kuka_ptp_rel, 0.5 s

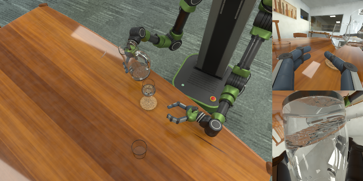R joints 32 8 128 43 -66 -106, 591 -293 934, 69 73 1, -70 66 28, 107, tips 0 -63 145, 12 62 147, -12 59 147. L joints 0 37 64 96 -103 9, 717 -16 862, 44 -90 7, -90 -44 0, 35, tips 0 27 145, 12 -26 147, -12 -26 146. Torso joints 358. Camera 1304 181 2092, -43 -29 -86, -51 86 -4

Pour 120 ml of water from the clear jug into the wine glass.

R: PTP_REL {A1 -2.56, A2 -0.38, A3 -0.80, A4 -21.23, A5 7.11, A6 7.40}
R: GRIP(92.1)
L: GRIP(35.7)
